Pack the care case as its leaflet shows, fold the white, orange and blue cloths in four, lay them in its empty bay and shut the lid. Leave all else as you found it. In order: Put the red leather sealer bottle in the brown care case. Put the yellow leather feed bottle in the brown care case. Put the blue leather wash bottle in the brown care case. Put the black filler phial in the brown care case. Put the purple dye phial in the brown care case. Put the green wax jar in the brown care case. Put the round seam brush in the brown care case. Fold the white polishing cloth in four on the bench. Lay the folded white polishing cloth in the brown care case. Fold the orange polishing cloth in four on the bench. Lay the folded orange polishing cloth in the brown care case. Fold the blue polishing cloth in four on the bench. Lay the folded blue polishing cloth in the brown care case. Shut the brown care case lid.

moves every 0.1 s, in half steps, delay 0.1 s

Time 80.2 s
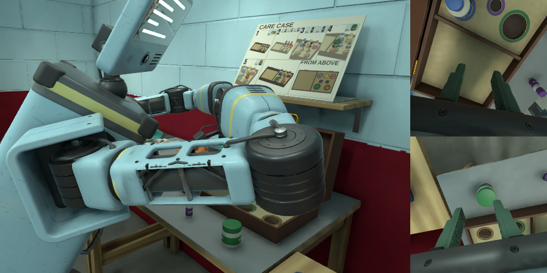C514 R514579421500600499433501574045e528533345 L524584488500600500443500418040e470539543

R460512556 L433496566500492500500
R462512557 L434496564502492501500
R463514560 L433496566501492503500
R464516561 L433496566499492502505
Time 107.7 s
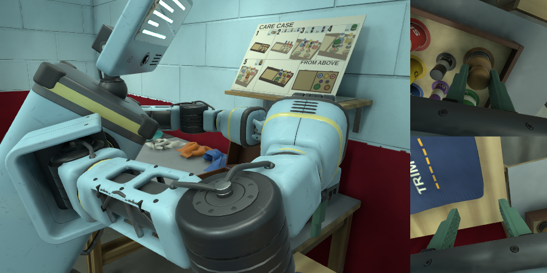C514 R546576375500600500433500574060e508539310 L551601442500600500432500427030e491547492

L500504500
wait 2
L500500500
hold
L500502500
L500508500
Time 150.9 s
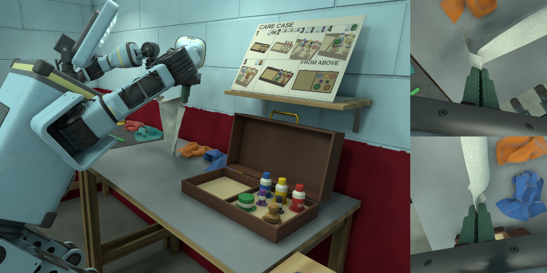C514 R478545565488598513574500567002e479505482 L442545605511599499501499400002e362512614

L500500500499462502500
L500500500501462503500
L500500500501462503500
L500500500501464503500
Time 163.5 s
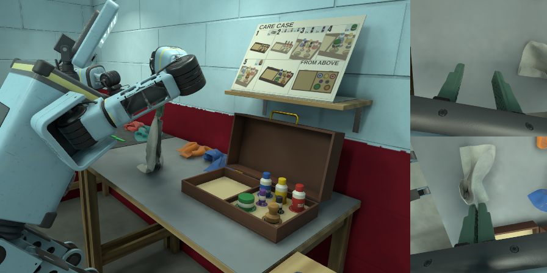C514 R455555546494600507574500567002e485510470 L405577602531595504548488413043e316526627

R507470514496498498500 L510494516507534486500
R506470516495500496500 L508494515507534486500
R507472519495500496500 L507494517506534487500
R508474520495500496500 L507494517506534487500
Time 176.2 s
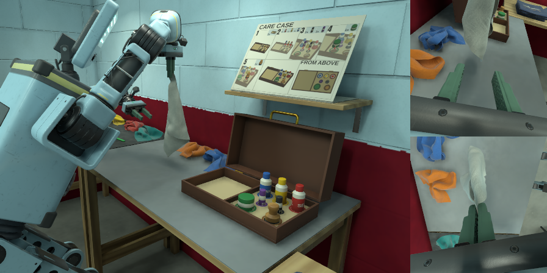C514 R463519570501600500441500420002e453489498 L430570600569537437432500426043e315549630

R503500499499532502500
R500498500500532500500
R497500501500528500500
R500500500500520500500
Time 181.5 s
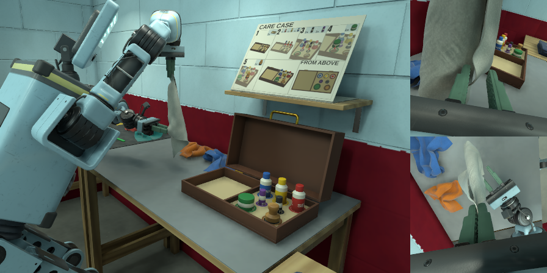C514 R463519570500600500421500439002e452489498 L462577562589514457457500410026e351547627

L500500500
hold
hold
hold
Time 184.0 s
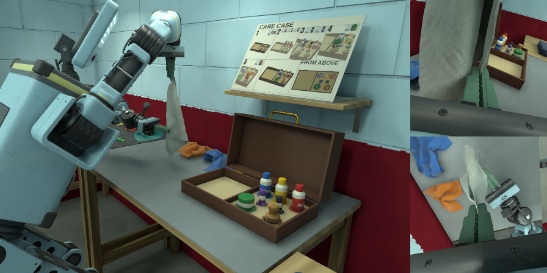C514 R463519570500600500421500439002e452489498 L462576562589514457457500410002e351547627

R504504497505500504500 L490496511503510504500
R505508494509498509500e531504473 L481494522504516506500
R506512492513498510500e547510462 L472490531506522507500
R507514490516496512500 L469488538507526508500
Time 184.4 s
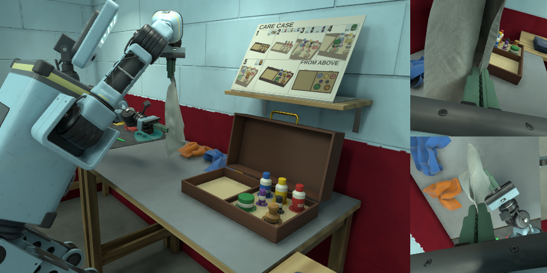C514 R464521570496600505421500438002e458490493 L459575566585517450449501414002e344549629

R509516491515496514500e548516459 L465490541506528510500
R509516491515496514500e549526461 L463490540506528510500
R509516491515496514500e551532462 L464488538508528511500
R509514491515496514500e548534463 L468486534508526511500
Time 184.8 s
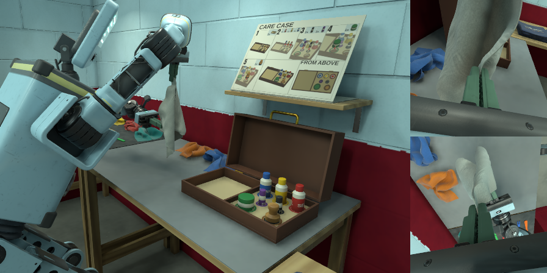C514 R465524568486598516423500436002e469495484 L451573574572526436433501426002e337554630

R509514491516498512500e544530463 L472484531510522511500
R509514491516498512500 L479484525515514516500
R507514490515496514500 L486480520520506518500
R507514490515496514500 L490478515524500520500
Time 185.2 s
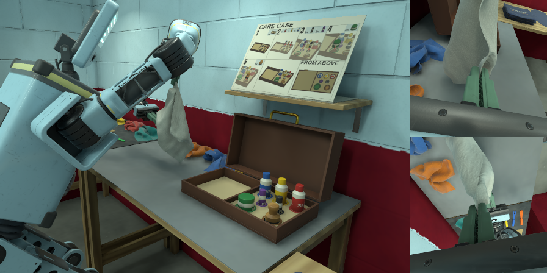C514 R467527566476593527425500434002e478501476 L446569581560538430424500435002e337547630

R508514493515498514500 L492478516524498520500
R505514494515500514500 L491478518522498519500
R505514494515500514500 L491478518522500519500
R505514494515500514500 L491476518522500519500
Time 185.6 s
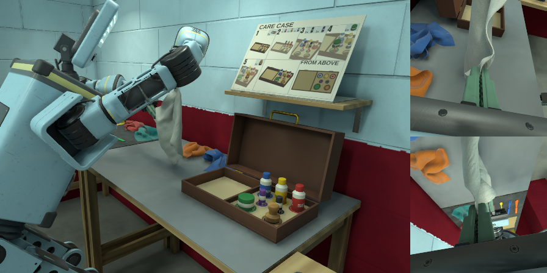C514 R469530564466586537426500433002e484507469 L444565584553558438425500434002e338534629

R505514494515500514500 L491476518524500520500
R505514494515500514500 L492476516524500520500
R504512495515500514500 L491476518522498519500
R504514495515500514500 L490476517522498519500
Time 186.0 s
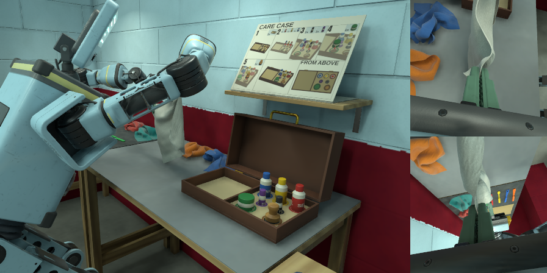C514 R470534563457577547426500433002e488514462 L442559588543575450425500434002e342523626

R505514494515500514500 L490476517522500519500
R507512494515500514500 L491476518522500519500
R507512494515500514500 L491476520524500520500e522452473
R507514494515502514500 L489474519524500520500
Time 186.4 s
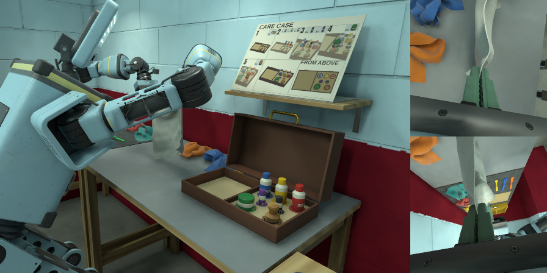C514 R471536562450567555426500433002e491521457 L440554593532588464425500433002e347514621

R505512494515502514500 L490474517522500519500
R505512494515500514500 L489474519522500519500
R506514492515500514500 L491474520524498520500e527474475
R506512492515500514500 L491474520524498520500e531482477
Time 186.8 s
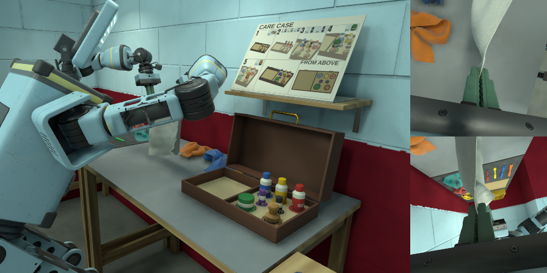C514 R472539561443554562426499433002e494529451 L437549597518596479426500433002e352507615

R507510494515500511500 L490474517520500518500
R506510496511500510500 L491482514514500513500
R501506498506500505500 L496488509510500507500
hold
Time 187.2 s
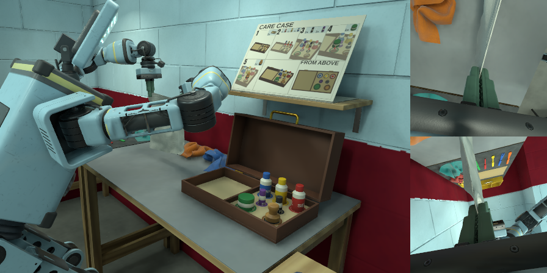C514 R473541559439543567426500433002e495534448 L436544600507599492426500432002e356504612

R500500500 L499498502
R501500498500500500500
hold
hold
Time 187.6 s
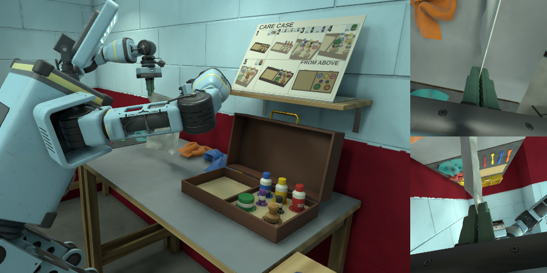C514 R473542559439543567426500433002e495535447 L436543600507600493426500432002e356503611

hold
hold
hold
hold
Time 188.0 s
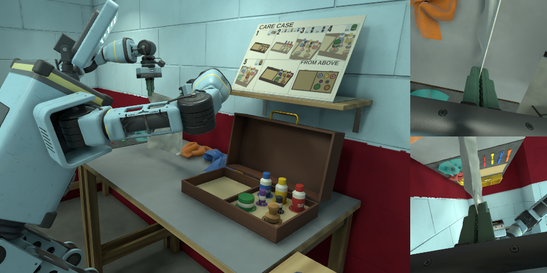C514 R473542559439542567426500433002e495535448 L436544600507600493426500432002e356503611

hold
hold
hold
hold
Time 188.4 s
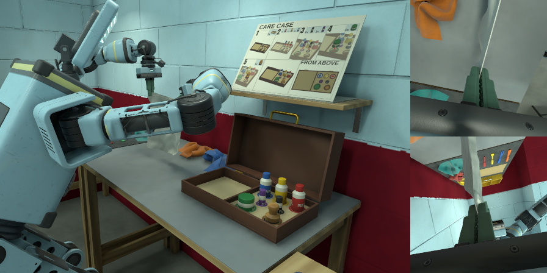C514 R473542559439543567426500433002e495535448 L436544600507600493426500432002e356503611

hold
hold
hold
hold
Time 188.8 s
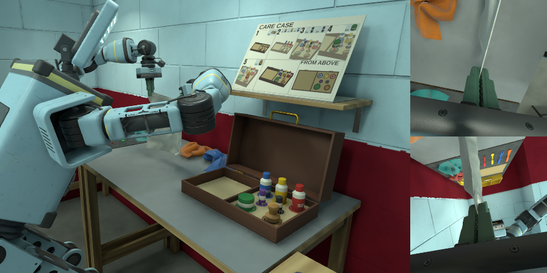C514 R473542559439543567426500433002e495535448 L436544600507600493426500432002e356503611

R504502506498500499500 L501504507
R507506514496500498500 L504506515
R510514525494500495500 L507512528
R513520533491500491500 L507518537
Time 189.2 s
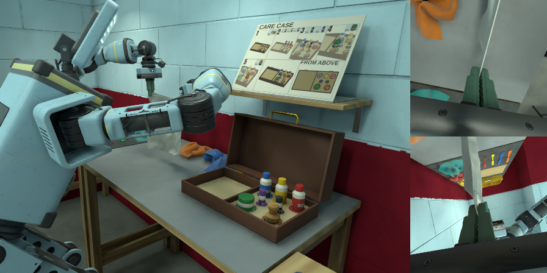C514 R474542561439544566426499433002e495534451 L436544602507600493426500433002e357505612

R505526522493500492500 L501524529502500501500
R495530506494502495500 L493528514
R484534488495502496500 L482532496
R476536475 L474534481
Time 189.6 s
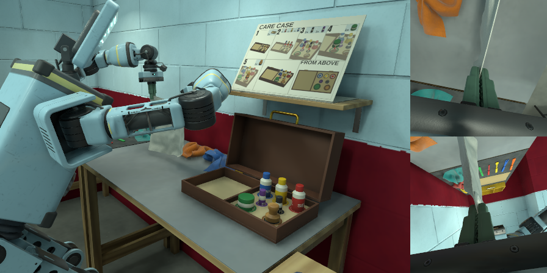C514 R474548565442550564426500433002e495534454 L436550607506600494426500433002e355508615

R474538472e499504469 L469536476
R474538472498500499500 L470536475
R474538472496500498500 L470538475
R474538472 L472538475
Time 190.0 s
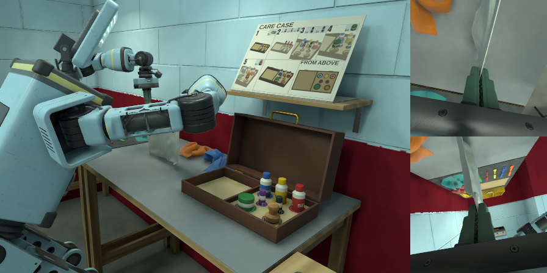C514 R468556560442551563426500433002e495535447 L430558602507600494426501433002e349509618

R472538471 L472538475
R474538472499500497500 L470538475e479504508
R473538474497500496500 L470538475
R472538471 L470536475
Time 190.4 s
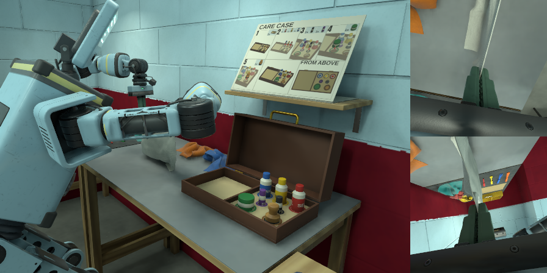C514 R462564554443553563426500433002e494538442 L424566596506600494426501432002e345511620

R472538471 L470536475
R474538472496500498500 L470538475
R472538471 L470538475
R471538473 L470538475
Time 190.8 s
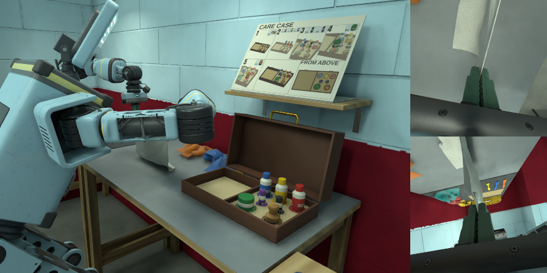C514 R456572549443554562426500433002e494540437 L418574591506600494426501432002e342513622

R472538471498500499500 L470538475
R474538472496500498500 L470538475e489504504
R474538472 L470538475
R472538471 L470536475
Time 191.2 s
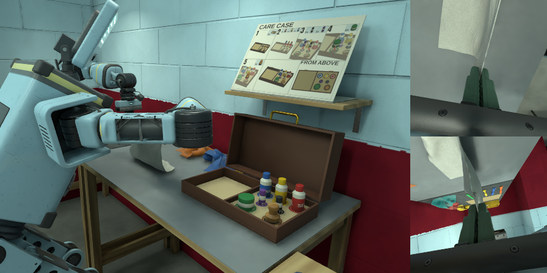C514 R450580543444555561426500433002e493542433 L412582585506600494426501433002e339515623

R472538471499500497500 L470536475
R473538474497500496500 L470536475
R473536474 L470538475
R474534475 L472536475
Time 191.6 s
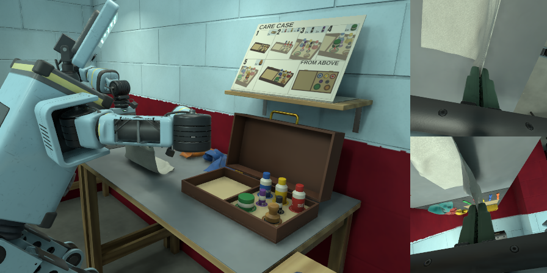C514 R444588538444557561426500432002e492544430 L406590580506600494426501432002e339517624

R481526480498502499500 L480526482
R489516486 L487516490e500498500
R494508493498500499500
L496502498
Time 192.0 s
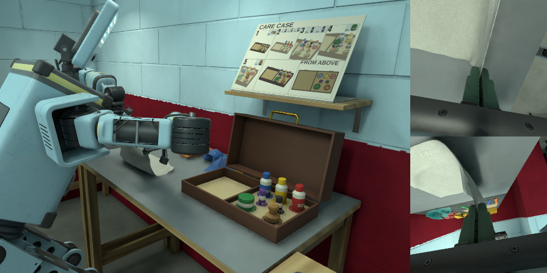C514 R440593534445557561426500433002e492545428 L402595577506600494426500432002e339518624

hold
hold
hold
R498496495 L496496498
R496494494 L493494497
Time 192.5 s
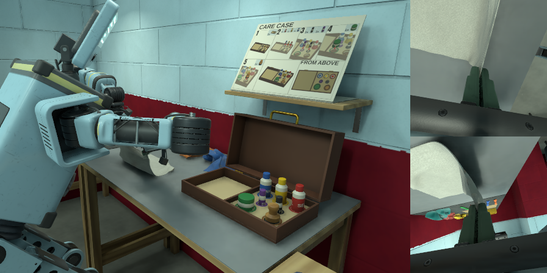C514 R440593534445557561426500433002e492545428 L402595576506600494426500432002e339518624

R492490489 L488490492
R487486485 L485486489
R484482483e495484487 L485482486
R482482482 L483482485e490500502
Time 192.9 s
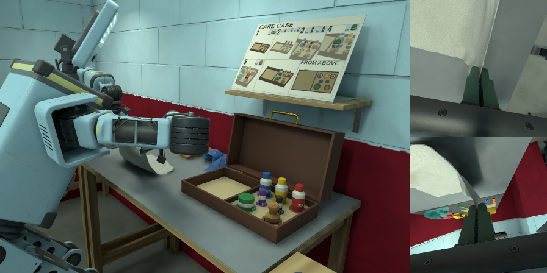C514 R437590532445557561426500433002e491544426 L399592574506600494426501432002e337516624

R484482483 L481482484e491508505
R484484482 L480484486e492506503
R484484482 L483482485
R485484484 L485482486
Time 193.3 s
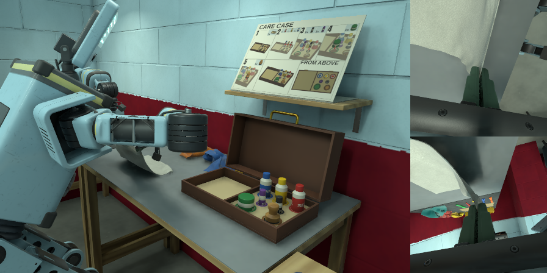C514 R434587529445557561426500433002e490542423 L396589571507600494426501432002e336517624

R490488489 L487488490
R496492494 L491492496
R499496497
L498498499
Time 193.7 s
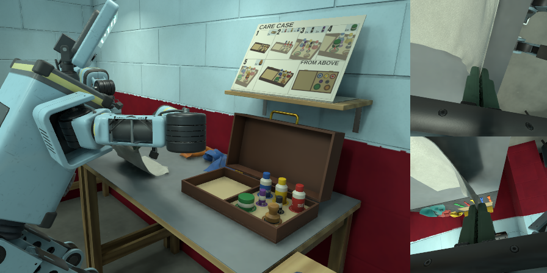C514 R433585527445557561426500433002e489542422 L394587569506600494426500432002e335516624

hold
hold
R499496497497500501500 L498496499
R497492496 L498492499
R497486496496500505500 L497486501
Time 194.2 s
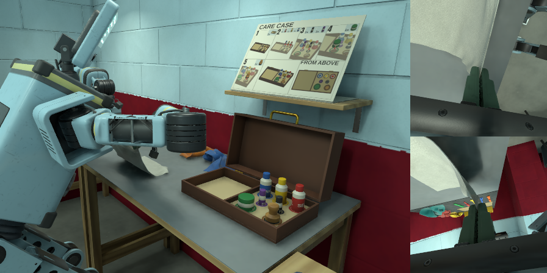C514 R432584527445558560426499433002e489541422 L394586569506600494426500432002e335516624

R497480496495500506500 L499480502e495504502
R499476497493500506500 L499478502e496510505
R501476498492500507500 L500478500e498508504
R503476499492500507500 L500476500e497498501
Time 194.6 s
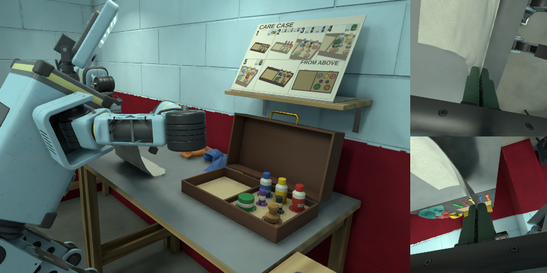C514 R432580527442557558426492433002e489540422 L394582569506600494426501432002e334517624

R501478498494500508500 L500476500
R499476497494500508500 L499476502
R501476498492500507500 L499478502e497502501
R500476500492500507500 L499478502e498508504
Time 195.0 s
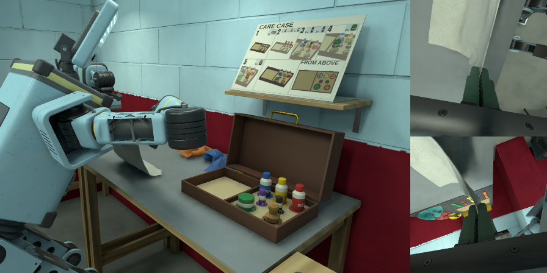C514 R433575527439557555426485434002e489538423 L394577569506600494426501433002e333516624

R500478500494498508500 L500480500e501506503
R501484498495498506500 L500484500
R501490498496500505500 L500490500
hold
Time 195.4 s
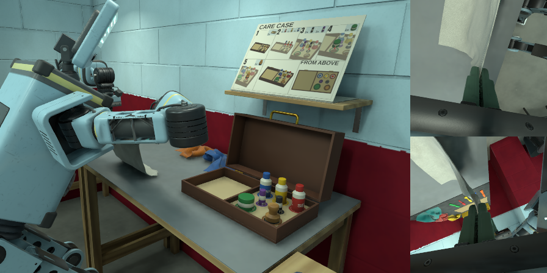C514 R433571527436556553428479434002e489538424 L394573569506600494426500432002e333517624

L499498502
hold
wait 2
R499502497499500497500 L500502500
R499506497495498496500 L500508500
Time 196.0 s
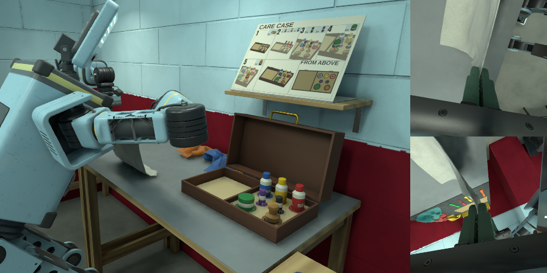C514 R432571527436556553427479434002e489538424 L394573570506600494426501432002e333517624

R501514498493498492500 L498516499
R501520498492498489500 L499522497
R500522496490498489500 L499526497
R500522496490498489500 L499528497
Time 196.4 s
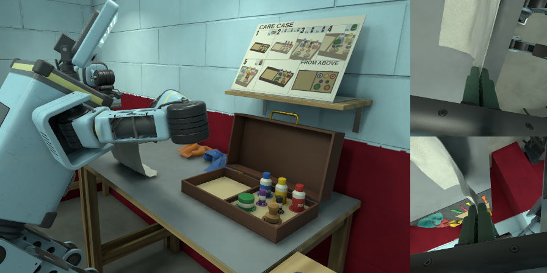C514 R432575527440563548427481434002e490536427 L394577569506600494426500432002e334518625

R501524498491498487500 L499528497
R502524496491496487500 L499526497
R502524496489496486500 L500526500
R502522496489498486500 L500524500
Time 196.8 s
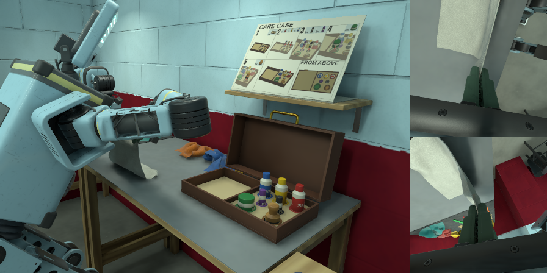C514 R432580526445572543427483434002e491533431 L394583569506600494426500432002e336521626

R502522496489498486500 L502524501499502502500
R502522496490498489500 L502522501
R503522499490498489500 L503518504496500505500
R503520499488498488500 L501518503495500506500
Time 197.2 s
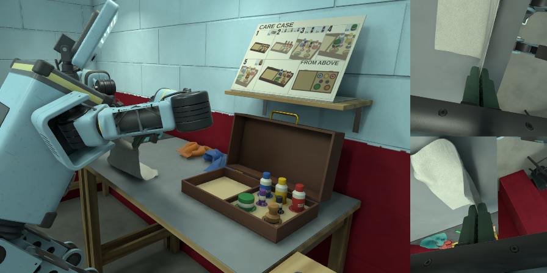C514 R432585526451579537427485434002e492530436 L395587569505600492426498433002e337524627

R504518500488496488500e501476531 L503516504494500508500e506506501
R506516501487496490500 L505514504494500508500
R508516502485498490500 L506512505494500508500
R509516504484498492500 L504512506494500508500
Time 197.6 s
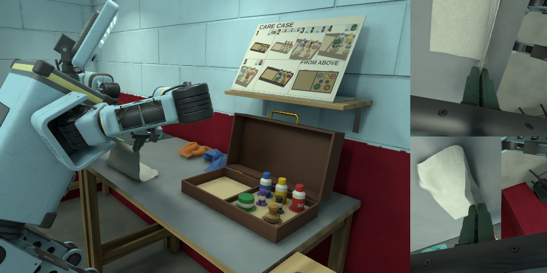C514 R433588527456585529427485434002e492526443 L396590569500599487426491433002e339526627

R509514504485498490500 L504512506495500506500
R508514502485496490500 L504512506495500506500
R507514503486496491500 L506512507494500508500
R509514504486498493500 L506512507494500508500
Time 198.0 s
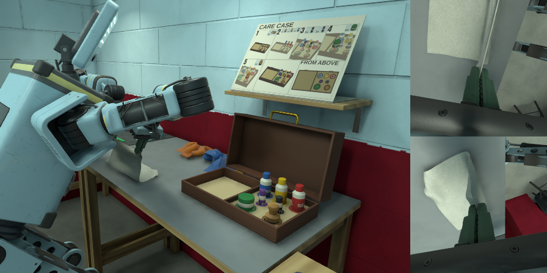C514 R435591528461590519427483433002e492524451 L397593570495598483427484433002e340528627

R510514502484498492500 L506512507494500508500
R508514502485498490500 L504512506494500508500
R508514502485498490500 L504512506494500508500
R510512502486496491500 L504510506497500507500
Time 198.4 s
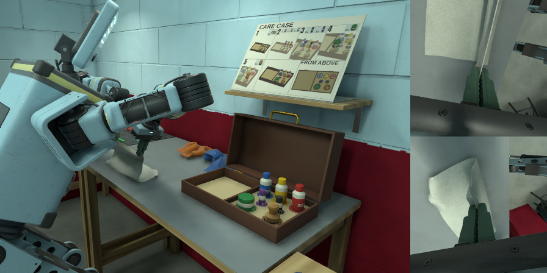C514 R436594529466594510427480434002e491521459 L399595571490597478428477434002e341531628

R508510502489498495500 L503508504497502505500
R504506500493498497500 L501506503498502504500
L499502502498500504500
hold
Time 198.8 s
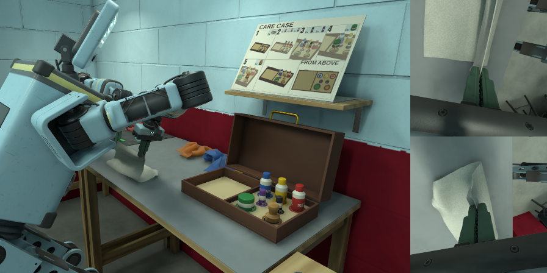C514 R437595530468595505428479434002e491521462 L399596572487596476428474435002e343532628

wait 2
R502502496498500499500
R501500498 L498500504
R503494499502500501500 L500494504503500499500
R505486503506500501500 L503486508504500497500
R510476507513502504500 L506474510504500495500
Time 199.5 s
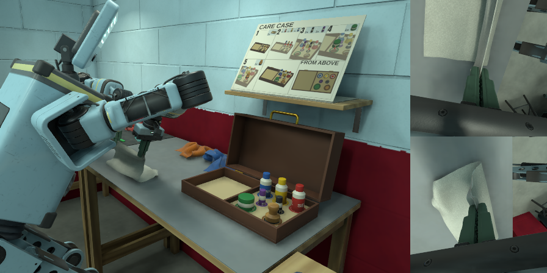C514 R438594530468594506428480434002e491521461 L400595572488597477428475435002e342531628

R513468510517502506500 L509466513507500494500
R515464511519502507500 L512462517508500493500
R515462511521502508500 L512462517508500493500e494472493
R515462511521502508500 L512460517508500493500
